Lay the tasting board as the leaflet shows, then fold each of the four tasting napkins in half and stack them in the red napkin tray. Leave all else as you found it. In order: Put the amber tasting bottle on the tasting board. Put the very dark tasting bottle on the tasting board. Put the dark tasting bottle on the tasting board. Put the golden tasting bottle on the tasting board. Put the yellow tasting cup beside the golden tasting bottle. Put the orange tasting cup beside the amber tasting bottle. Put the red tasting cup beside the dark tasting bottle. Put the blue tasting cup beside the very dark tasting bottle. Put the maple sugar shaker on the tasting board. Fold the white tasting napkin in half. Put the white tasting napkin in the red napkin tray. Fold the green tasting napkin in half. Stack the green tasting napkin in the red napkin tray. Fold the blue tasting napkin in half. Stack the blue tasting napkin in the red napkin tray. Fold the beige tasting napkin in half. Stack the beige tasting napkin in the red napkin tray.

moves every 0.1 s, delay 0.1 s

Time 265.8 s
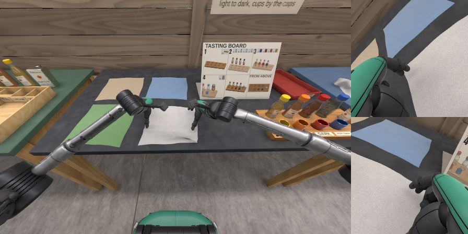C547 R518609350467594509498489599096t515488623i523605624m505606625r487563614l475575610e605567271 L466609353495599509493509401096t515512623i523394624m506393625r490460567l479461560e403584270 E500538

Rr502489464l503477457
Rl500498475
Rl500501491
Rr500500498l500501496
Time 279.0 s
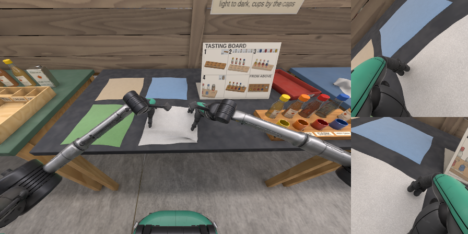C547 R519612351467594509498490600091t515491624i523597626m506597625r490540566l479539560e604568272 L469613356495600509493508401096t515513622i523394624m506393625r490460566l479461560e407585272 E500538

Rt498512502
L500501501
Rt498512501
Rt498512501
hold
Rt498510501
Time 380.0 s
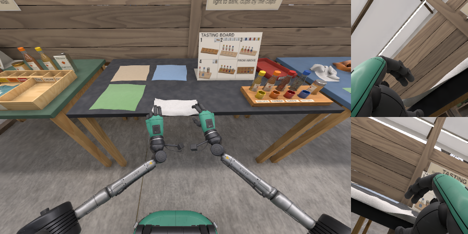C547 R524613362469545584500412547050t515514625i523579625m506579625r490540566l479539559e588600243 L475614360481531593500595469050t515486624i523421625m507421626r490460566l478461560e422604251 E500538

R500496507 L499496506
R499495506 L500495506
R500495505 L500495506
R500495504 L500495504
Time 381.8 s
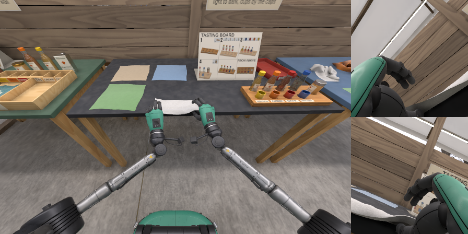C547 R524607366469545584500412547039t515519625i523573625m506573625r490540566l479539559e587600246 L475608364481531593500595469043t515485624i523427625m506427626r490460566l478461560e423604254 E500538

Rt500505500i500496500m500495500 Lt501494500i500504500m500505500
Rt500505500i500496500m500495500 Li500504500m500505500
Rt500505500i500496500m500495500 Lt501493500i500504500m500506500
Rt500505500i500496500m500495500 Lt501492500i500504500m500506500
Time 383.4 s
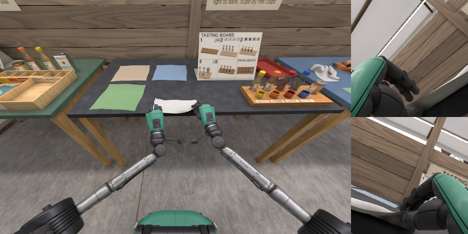C547 R524607366469545584500412547000t515539626i524552626m506551627r490540566l479539559e587600246 L475609364481532593500595468015t514481626i524448626m507453626r490460566l478461560e423604253 E500538

Rt502528488i496489495m498485492r500500497l500500497 Lt501484499
Rt504536483i495485493m498482489l501500497 Lt501482498
R500500501r500500497 Lt501480498
Rm497482489r500500497l501501498 Lt501480498
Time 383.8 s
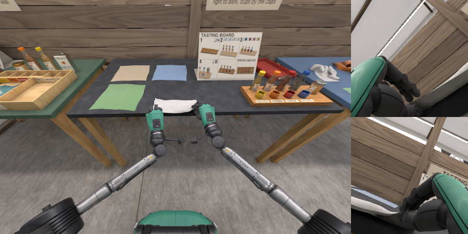C547 R524607366469545584500412547000t515540625i524550625m507551627r490540563l479539557e587600246 L475609364481532593500595468010t514479627i524453625m506453626r490460566l478461560e423604253 E500538

R500499501i494488494l500500498 L498496505t502479498
Rr500500497l500500498 Lt502477497
R500500501r500500497l500500498 L498496506m500501500
R500501502l500501498 L498497507t503468492i498506498m499506497r500500499l500499499
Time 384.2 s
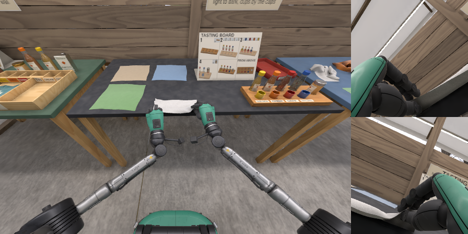C547 R524607367469545584500412547000t516541625i527548625m507551627r491540560l479540555e587600246 L475609364481532593500594467008t513476628i524453625m506453626r490460566l478461560e423604253 E500538

R500502502r499501498l500501498 L498498508t505457485i496511495m498511493r500500497l501500497
R500503502l500501498 L497498509t506450479i495513493m498513491l501499497
R500503503r500501499 L497496510t507452480i496509495r500500497
Rr500501499l500501499 L497496511r500500497l501500498
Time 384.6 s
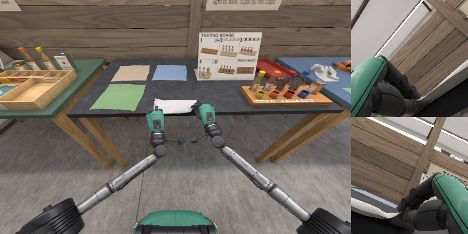C547 R524608367469545584500412547000t516541625i527548625m507551627r490541558l479541552e587600247 L476610364481533592500594466000t512472627i522459622m506458623r490460563l479461557e423604254 E500538

R499503502 L496497511m499509494l500500498
R499504501r500501499 L496498511r500500497l500500498
R500504501r500501499 L496499511l500500498
R500505501 L496501510r500499497l500499498
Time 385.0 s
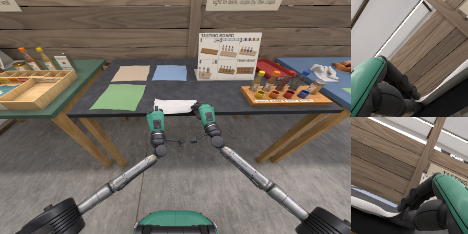C547 R524608368469545584500412547000t516541625i527548625m507551627r490542557l478542551e586600248 L476611364481533592500594466000t511471627i522459622m505458623r490460560l479460555e423604254 E500538

R500505500r499501499 L496502510l500499498
R500505500 L496503510i496508496r500499498l500499498
R500504501 Lt508455481
L496502510r499499499l500499499
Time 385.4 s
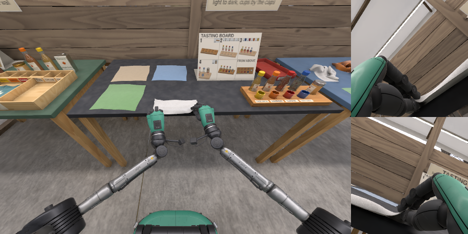C547 R524610367469545584500412547000t516541625i527548625m507551627r490543556l478542551e587600248 L476611364481532593500594467000t511469627i523458623m505457623r490459557l479459552e424604254 E500538

hold
Lr499499499
Lr500499499
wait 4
R500503504
hold
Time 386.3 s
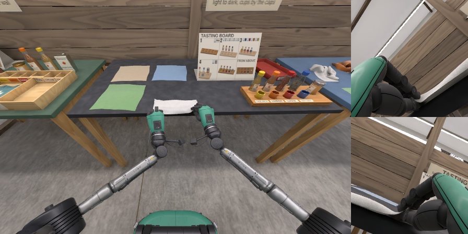C547 R524610367469545584500412547000t516541625i527548625m507551627r489543556l478542551e587600248 L476611364481532593501595467000t511469627i523458623m505457623r490457556l478458551e424604254 E500538

R499502503
hold
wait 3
R500501503 L496501508
R500500503 L497499505
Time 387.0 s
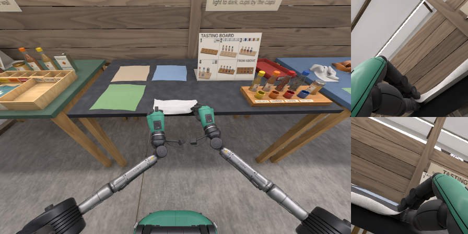C547 R524611367469545584500412547000t516541625i527548625m507551627r489543556l478542551e586600248 L476611364481532593501595467000t511469627i523458623m505457623r490457556l478458551e424604254 E500538

R500499502 L498498502
R500498501 L498496500
R500494501498500500500 L499492501499500500500
R500490500496500500500 L499488502497500500500
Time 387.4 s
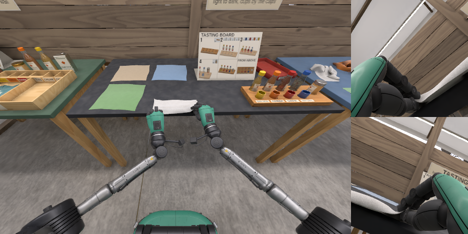C547 R524610367469546583500412548000t516541625i527548625m507551627r489543556l478542551e587600247 L476610363481532593501595468000t511468627i523458623m505457623r490457556l478458551e423604252 E500538

R500488499496500500500 L500486502495500501500t507460483i496508496m499509494
R501487500496500500500 L500486502494500501500t506468489i498504498m499506497r500499499l500500499
R501485501495500500500e506495504 L500486504493500500500t505473492i499502499m500504499e498498502
R500484502494500500500e511491508 L499486505493500500500
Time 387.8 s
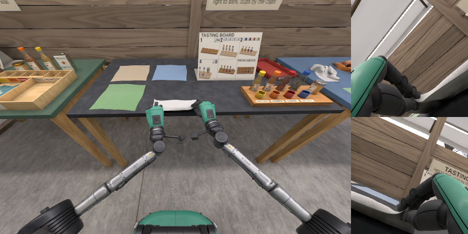C547 R524605367469551580500415553000t516541625i527548625m507551627r489543556l478542551e587600246 L476605364481539590500592460000t512468627i523457623m507456623r490457556l478458551e423604252 E500538

R499484502493500500500e516486514 L499486505493500500500
R499485502493500500500 L500486505492500500500
R500485501493499500500 L501485505492500500500l501500501
R500486501493499500500 L500486505493500500500i498503499
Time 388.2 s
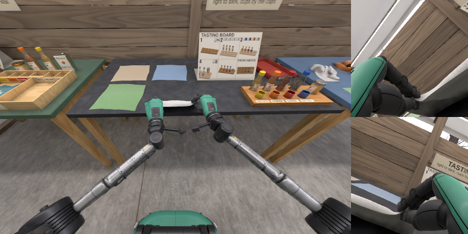C547 R524599368469558575500421561000t516541625i527548625m507551627r489543556l478542551e592595251 L476600366481549585500586450000t512467627i523457623m507455625r490457555l478458550e423603254 E500538

R500492500495500500500 L500491503496500500500
R500497500
Lt504475492
hold
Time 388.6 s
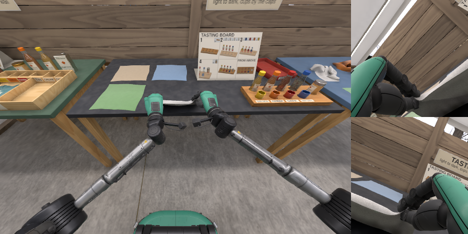C547 R524596368469563571500425566000t516541625i527548625m507551627r489543556l478542551e596590255 L476597367481554582500584445000t513466627i523455624m507454625r490456555l478458551e424603255 E500538

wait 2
R500499499
R501498498
hold
R500499499
hold
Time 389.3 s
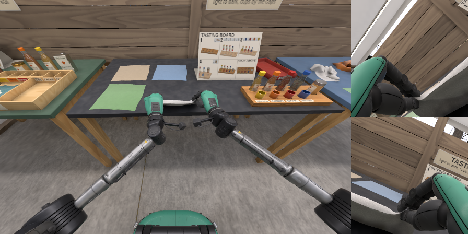C547 R524596367469563572500425566000t516541625i527549625m507551627r489543556l478542551e597590255 L476597367481553582500584446000t513466627i523455624m507454625r490456555l478458551e424603255 E500538

R500500499
hold
R500498500 L500499500499500500500
R500495503499499500500 L500495503498499500500
R500491505498499499500 L500490506496499500500
R500487507496499499500 L500485508494499500500
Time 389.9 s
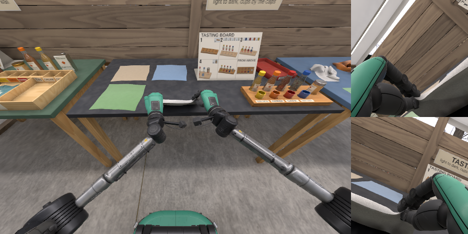C547 R524595368468563571499425567000t516541625i527549625m507551627r489543556l478542551e597589256 L476596368480555581501583444000t513466627i523455624m507454625r490456555l478458551e424603256 E500538

R499483507496499499500 L500482509493498500500
R500481507496499498500 L500480508494498501500
R499480505496499498500 L500480507494499501500
R499479504496499498500 L499479506494499500500
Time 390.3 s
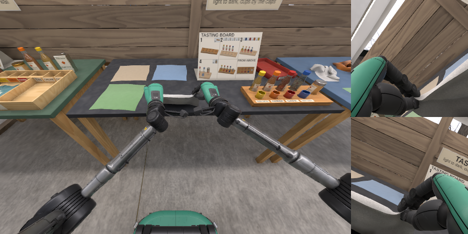C547 R524588371469568567497429571000t516541625i527549625m507551627r489543556l478542551e600583262 L476588371478562575501577436000t513466627i523455624m507454625r490456555l478458551e428602261 E500538

R499479503497500498500 L499478505494499500500
R499479502497500499500 L499478503495499501500
R498478500498500499500e504484511 L498477502496499501500
R497476499498500498500e504484510 L497476500496499501500
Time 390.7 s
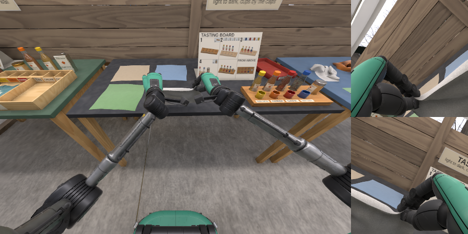C547 R523579372470572563496433574000t516541625i527549625m507551627r489543556l478542551e601577267 L475580373476568569502572430000t513466627i523455624m507454625r490456555l478458551e431599267 E500538

R496475498498500498500 L496475499496500501500
R493473495499500498500 L493473498497500501500
R490472493499501498500 L491472497497500501500e497490514
R488471491499502498500 L488471496497500502500
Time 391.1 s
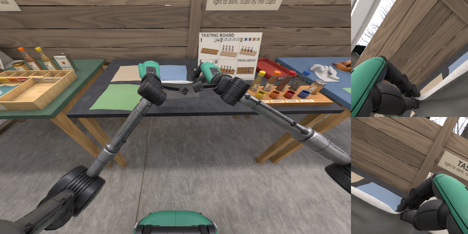C547 R521569371473574562494434575000t516541625i527549625m507551627r489543556l478542551e602571271 L473569373475571566501568427000t513466627i523455624m507454625r490456555l478458551e432596272 E500538

R486471490499502498500 L486471496497500502500
R485472489499502498500 L486473495497500502500
R484474488499501498500e489490515 L485474494
R484477488499501498500e489490515 L485478494498500501500
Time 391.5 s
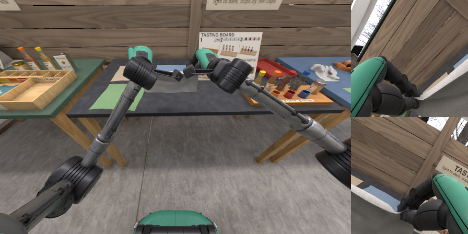C547 R515557366477575561495436577000t516541625i527549625m507551627r489543556l478542551e598568278 L467557371473573562499565424000t513466627i523455624m507454625r490456555l478458551e431591277 E500538

R484480488499501498500e487492515 L484480493498500501500
R483483487498502499500e485494515 L483482492498500502500
R481483486 L482482492499501502500
R479483485499501499500 L481484490499501501500
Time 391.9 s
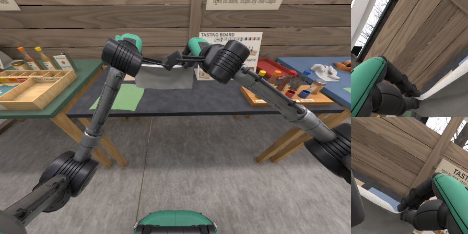C547 R508549361479577560495438578000t516541625i527549625m507551627r489543556l478542551e592565284 L460549368472574561498563422000t513466627i523455624m507454625r490456555l478458551e428588280 E500538

R478484485499501498500 L479486489499501501500
R477486484498501498500 L478486488499501501500
R478488484498502499500 L478488488499501501500
R482491486 L481491490
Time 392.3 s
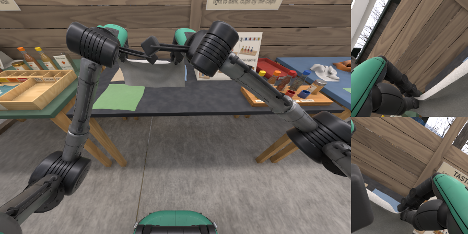C547 R499543355482579559495439579000t516541625i527549625m507551627r489543556l478542551e583562290 L451543363472575560495562421000t513466627i523455624m507454625r490456555l478458551e424586280 E500538

R486494490 L487494493499501500500
R493497495 L494497496
L498499499
hold
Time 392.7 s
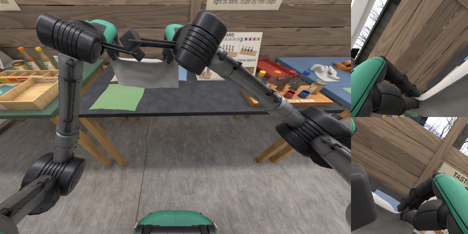C547 R494541351483579559496440580000t516541625i527549625m507551627r489543556l478542551e577560294 L447541361473575560494561421000t513466627i523455624m507454625r490456555l478458551e421586279 E500538

hold
hold
hold
hold
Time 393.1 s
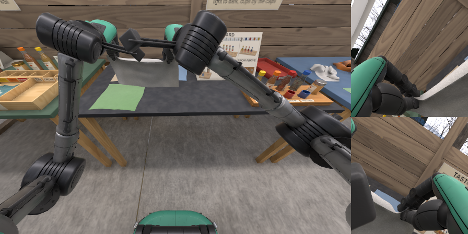C547 R494541351482579559496440580000t516541625i527549625m507551627r489543556l478542551e577560294 L447541361473575560494561421000t513466627i523455624m507454625r490456555l478458551e420586279 E500538

hold
hold
hold
Le488494499
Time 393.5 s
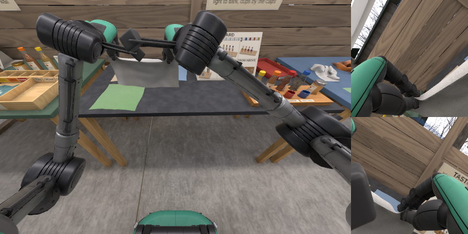C547 R494541351482579559496440580000t516541625i527549625m507551627r489543556l478542551e577560294 L447541361473575560494561421000t513466627i523455624m507454625r490456555l478458551e420586279 E500538

Le471484500
L500499500t504474491i498506497m498507496e460475500
Lt504471490i497507497m498509495e459470499
L500499500t505468488i496509496m498510494e461466497
